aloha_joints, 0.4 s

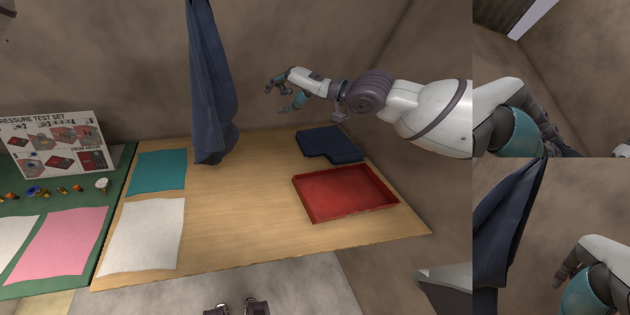R joints 78 78 -65 126 65 -15 20, 647 -201 395, 47 43 -77, 58 51 64, 37, tips 21 18 153, 21 98 155, 9 54 93. L joints 100 50 -53 107 122 -43 -22, 636 30 686, 18 -69 -70, -18 68 -71, 0, tips 20 -47 154, 31 -64 155, 6 -61 154. Torso joints 525. Base. Camera 158 -9 695, 64 -7 -77, -12 -99 0
[1.749, 0.878, -0.924, 1.876, 2.130, -0.752, -0.378, 0.00, 0.020, -0.047, 0.154, 0.031, -0.064, 0.155, 0.006, -0.061, 0.154, 1.355, 1.353, -1.127, 2.202, 1.126, -0.270, 0.354, 0.31, 0.021, 0.018, 0.153, 0.021, 0.098, 0.155, 0.009, 0.054, 0.093, 0.525, 0.000, 0.000, 0.000]

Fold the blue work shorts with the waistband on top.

[1.749, 0.879, -0.923, 1.876, 2.131, -0.752, -0.378, 0.00, 0.025, -0.080, 0.139, 0.028, -0.040, 0.144, 0.007, -0.052, 0.149, 1.354, 1.353, -1.127, 2.202, 1.126, -0.270, 0.355, 0.32, 0.021, 0.018, 0.153, 0.021, 0.099, 0.155, 0.009, 0.054, 0.093, 0.525, 0.000, 0.000, 0.000]
